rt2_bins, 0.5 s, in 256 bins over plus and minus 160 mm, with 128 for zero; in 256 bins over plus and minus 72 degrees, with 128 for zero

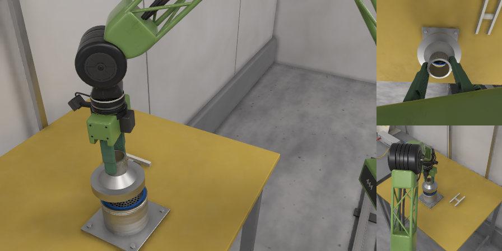R 832 77 172, 0 0 -100, -21 -98 0, 45. Camera 694 715 692, -2 -83 -55, -100 2 1

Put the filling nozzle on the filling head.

0 121 129 115 128 127 132 167
